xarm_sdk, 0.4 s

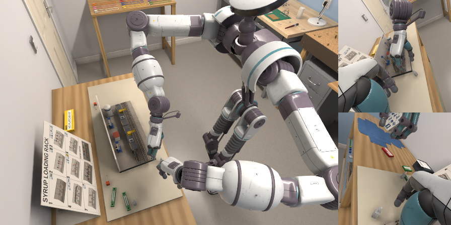R 557 176 963, 4 4 -100, 59 81 5, 32, tips 21 22 153, 22 94 154, 9 54 92. L 541 400 1082, 0 0 -100, -42 91 0, 51, tips 22 -22 153, 30 -93 155, 6 -94 155. Base. Camera 686 809 1958, -21 -64 -74, -95 31 -1
right.set_servo_cartesian([556.9, 176.5, 963.2, 176.9, 0.4, 143.8])
right.set_gripper_position(225)
right.move_thumb(21.5, 22.1, 153.3)
right.move_index(21.5, 93.6, 154.3)
right.move_middle(8.7, 54.4, 92.4)
left.set_servo_cartesian([541.4, 400.4, 1081.9, 180.0, 0.1, -155.2])
left.set_gripper_position(363)
left.move_thumb(21.8, -22.1, 153.3)
left.move_index(30.1, -93.3, 154.7)
left.move_middle(6.0, -93.5, 154.6)
base.move(0.0, 0.0, 0.0)

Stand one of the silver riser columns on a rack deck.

right.set_servo_cartesian([555.6, 179.5, 963.3, 176.7, 0.1, 144.6])
right.set_gripper_position(223)
right.move_thumb(21.4, 21.7, 153.3)
right.move_index(21.4, 93.2, 154.3)
right.move_middle(8.7, 54.4, 91.8)
left.set_servo_cartesian([541.2, 400.1, 1081.4, 180.0, 0.1, -155.2])
left.move_thumb(21.9, -21.6, 153.3)
left.move_middle(6.0, -93.9, 154.6)
base.move(-0.1, 0.1, 0.0)
